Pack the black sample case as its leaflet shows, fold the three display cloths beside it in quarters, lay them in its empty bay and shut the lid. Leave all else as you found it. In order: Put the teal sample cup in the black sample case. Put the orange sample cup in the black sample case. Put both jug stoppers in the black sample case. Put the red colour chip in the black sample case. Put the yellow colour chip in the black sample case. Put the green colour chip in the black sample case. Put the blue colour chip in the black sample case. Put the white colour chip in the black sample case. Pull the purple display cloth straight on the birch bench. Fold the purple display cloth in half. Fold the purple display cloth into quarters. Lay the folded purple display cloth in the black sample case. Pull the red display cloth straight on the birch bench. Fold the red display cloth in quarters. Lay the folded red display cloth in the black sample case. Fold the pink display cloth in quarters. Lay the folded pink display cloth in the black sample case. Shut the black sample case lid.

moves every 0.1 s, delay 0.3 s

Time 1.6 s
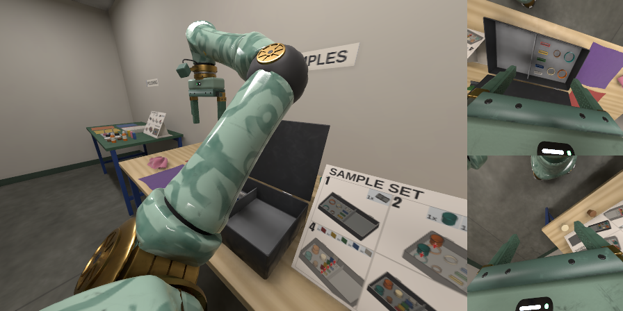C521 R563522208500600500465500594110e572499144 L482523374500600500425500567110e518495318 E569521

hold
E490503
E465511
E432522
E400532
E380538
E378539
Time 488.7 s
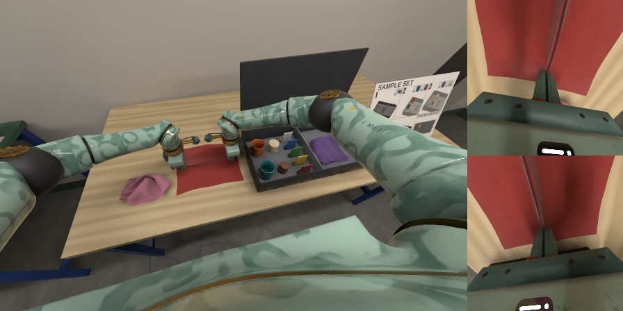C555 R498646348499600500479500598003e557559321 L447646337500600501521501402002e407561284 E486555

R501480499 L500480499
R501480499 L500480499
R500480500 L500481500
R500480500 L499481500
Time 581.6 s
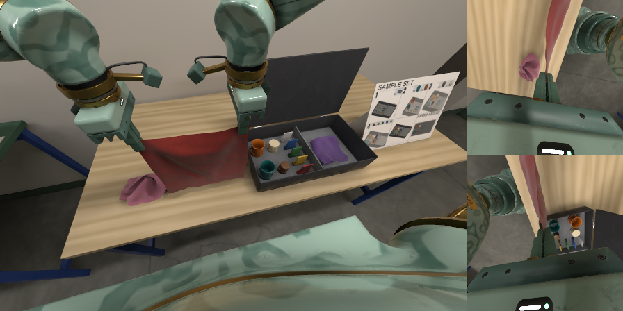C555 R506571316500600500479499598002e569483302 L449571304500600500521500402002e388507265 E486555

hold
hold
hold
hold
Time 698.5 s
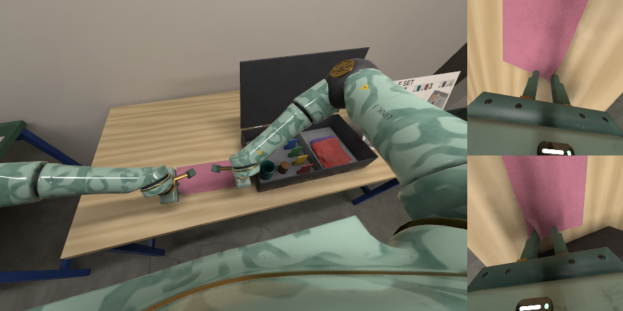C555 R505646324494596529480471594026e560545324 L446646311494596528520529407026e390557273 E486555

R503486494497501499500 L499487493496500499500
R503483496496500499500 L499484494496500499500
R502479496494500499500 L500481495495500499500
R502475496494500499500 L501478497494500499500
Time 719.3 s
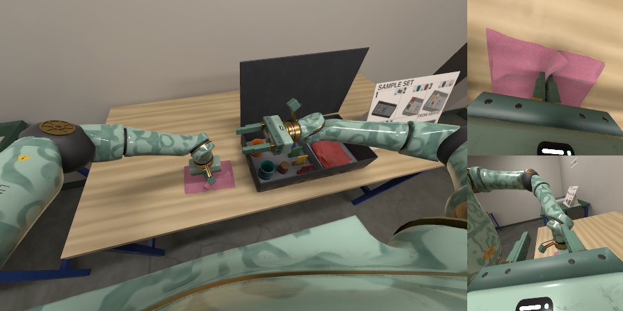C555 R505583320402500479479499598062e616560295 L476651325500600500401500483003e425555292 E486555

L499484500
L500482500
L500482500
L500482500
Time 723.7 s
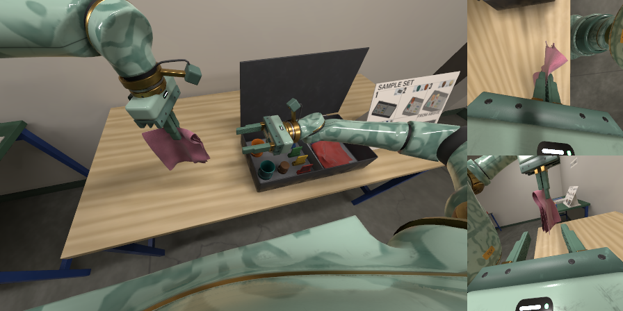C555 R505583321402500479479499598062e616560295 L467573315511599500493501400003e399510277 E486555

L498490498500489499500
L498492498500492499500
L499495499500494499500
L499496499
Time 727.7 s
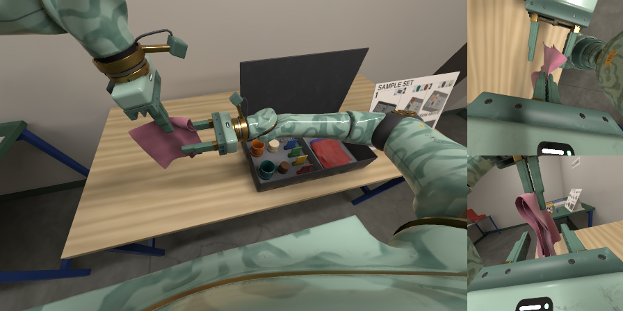C555 R469575315402500479479501598036e592566311 L465566314513599503521500402003e396508273 E486555

hold
hold
hold
hold
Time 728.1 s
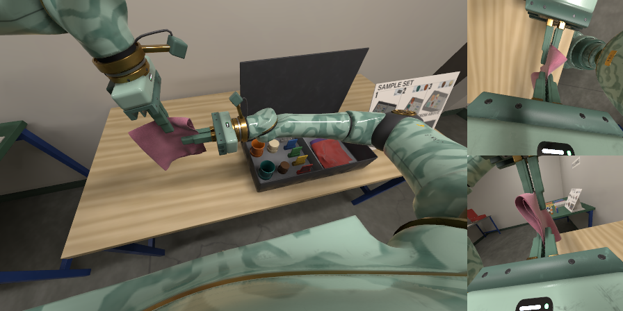C555 R469575315402500479479501598003e592566311 L465566314513599503521500402003e396508273 E486555

hold
hold
hold
R500500500501500499500 L500500499500500499500
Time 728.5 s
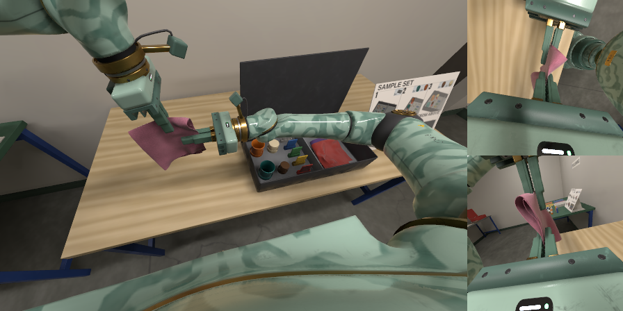C555 R469575315402500479479501598003e592566311 L465566314513599503521500402003e396508273 E486555

R501500500501500498500 L500501499500500498500
R501501499501500496500 L500501499501500496500
R501501499501500494500 L500502499502500493500
R502502500502500491500 L499504499502500491500
R502503500503500489500 L499505499502500490500
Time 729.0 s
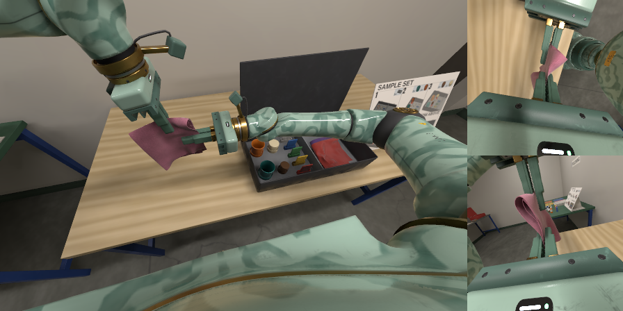C555 R469575315402503479479500598003e592563312 L465566313516599503521500402003e394509273 E486555

R503504500503499488500 L500506499502500488500
R504504500503499487500 L500507499502500487500
R504504500503500486500 L500507499503500486500
R503504500503500486500 L500507499503500486500
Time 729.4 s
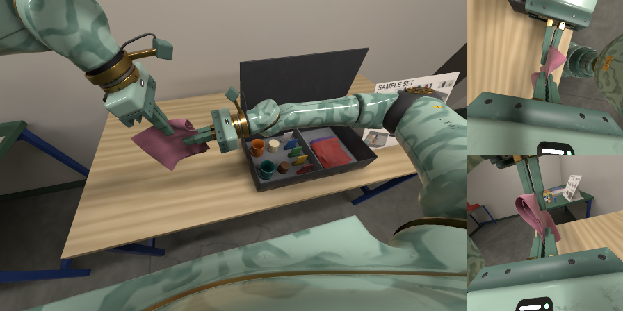C555 R470576315404518479479500598003e592551316 L465568313531595506521500402003e387516269 E486555

R503504501503500486500 L500507499503499487500
R504504501503500486500 L500507499503499487500
R504503501503500487500 L501508499503500487500
R504503500504500487500 L501508499503500486500
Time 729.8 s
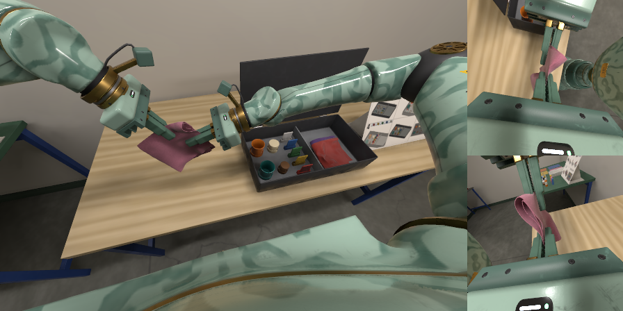C555 R471578315409537480479501598003e588533319 L465571313549587510521500402003e380526264 E486555

R504504500504500486500 L501508499503500486500
R503504500503500486500 L501508499503500487500
R503504501503500486500 L501508499503500487500
R504504501503500486500 L501508500503500486500
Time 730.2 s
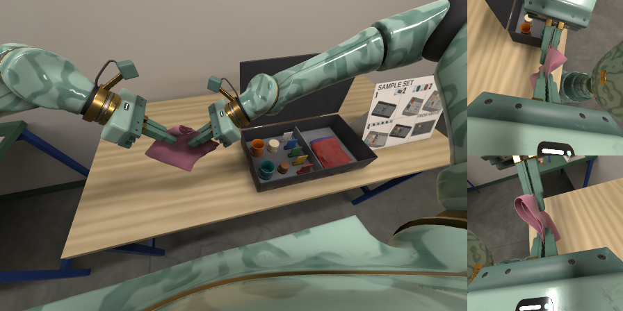C555 R473580315419555482479500598003e580515318 L465575313565575514521500402003e375536257 E486555

R504503500503500486500 L502508500503500486500
R503503500503500487500 L503508499503500487500
R503504501504500487500 L502508499503500487500
R504504500503500486500e466473482 L502509500503500486500
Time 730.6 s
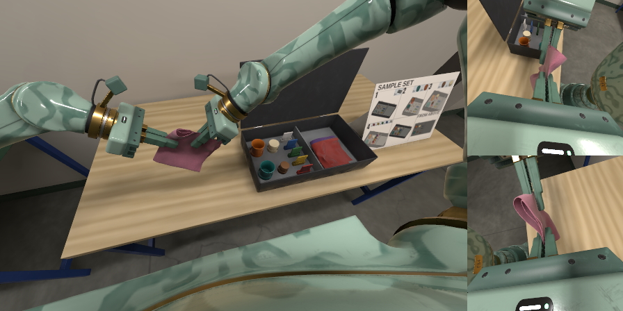C555 R474582316432571485479501598003e569500314 L466579313579559516521499402003e372545252 E486555

R504503500503500486500e466475480 L503509500503500486500
R503503501504500487500 L503509499503499487500
R504504501504500487500 L503508500503499487500
R504504500503500487500 L503508500503500487500
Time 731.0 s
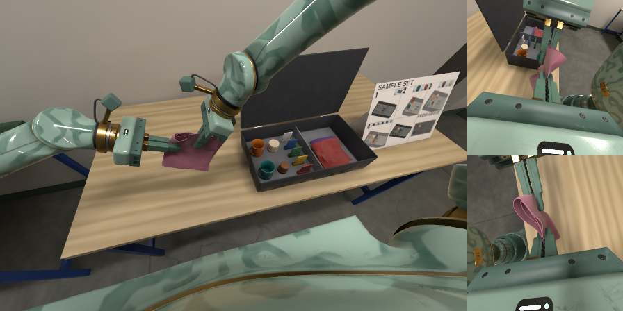C555 R476584316447584488479501598003e555488307 L467582313589542518520500402003e372555247 E486555

R503503500503500487500 L503508500503500488500
R503503500503500488500 L503508500502500489500
R503502500502501491500 L503506500502500490500
R502502500501501493500 L503505500502499492500
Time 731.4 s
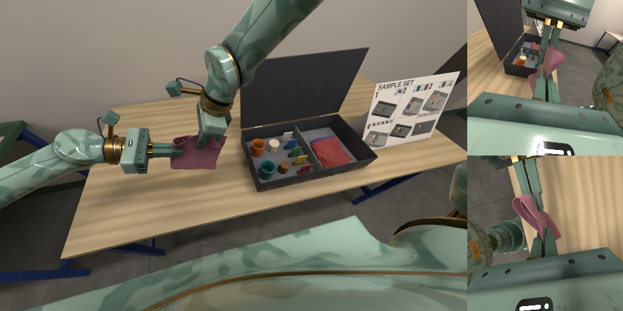C555 R477586316464593492479500598003e542483299 L468586313595524520521500402003e373565243 E486555

R501501500501500495500 L503503499501500495500
R501500499501499497500
R501500499 L500501500500500499500
hold
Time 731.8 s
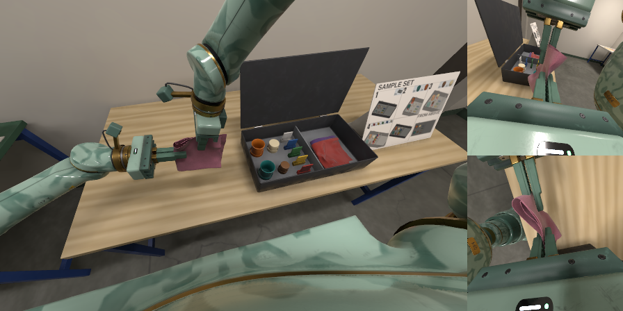C555 R478587316475597495480500598003e535481295 L469588313597511521521500402003e376572241 E486555

hold
L501499499
hold
hold
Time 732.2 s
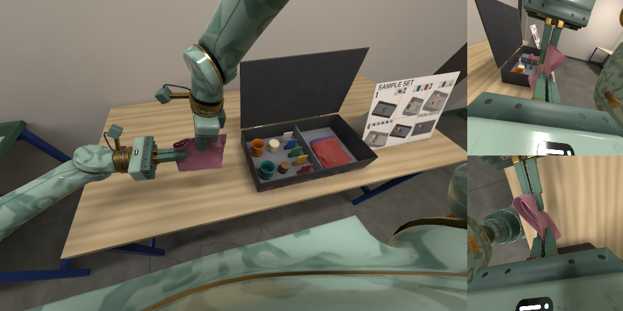C555 R478587316476597495479500598003e534481294 L469589314597511521521499402003e376573241 E486555

L500500500500500500537
hold
hold
L500499499
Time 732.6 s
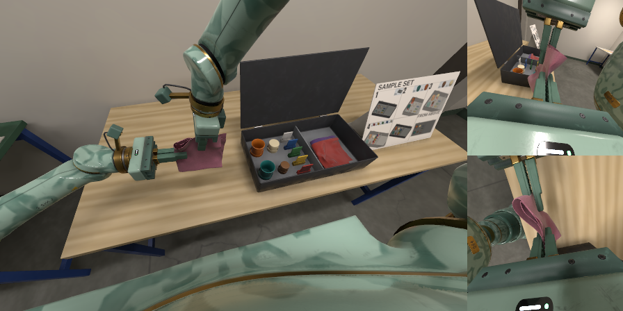C555 R478587316476597495479500598003e534481294 L469589313597511521521499402023e376573241 E486555

hold
L498499499
L495499499
L489499497
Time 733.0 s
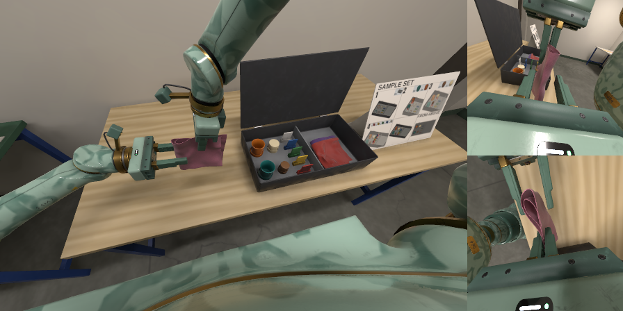C555 R478587316476597495479500598003e535481294 L469588313597511521521499402040e376573241 E486555

L485498496
L481497495
L477497495
L476497494
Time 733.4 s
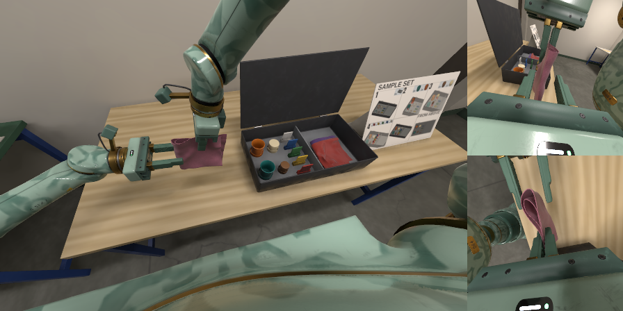C555 R478587316476597495479500598003e535481294 L464588312597511521521499402040e375571239 E486555

L476497494
L476497494
L476497495e493488491
L478497495
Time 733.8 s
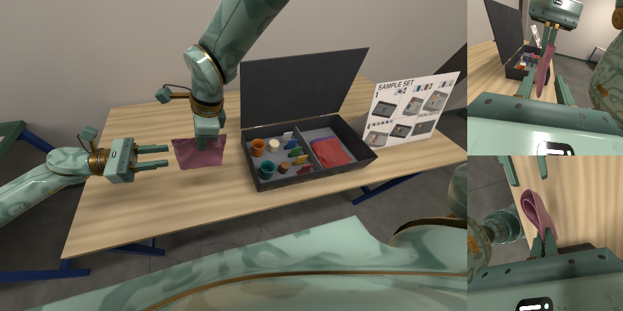C555 R478587316476597495479500598003e535481294 L454587310597511521521499402040e372568233 E486555

L481497496
L487498497
L492499498
L496499499
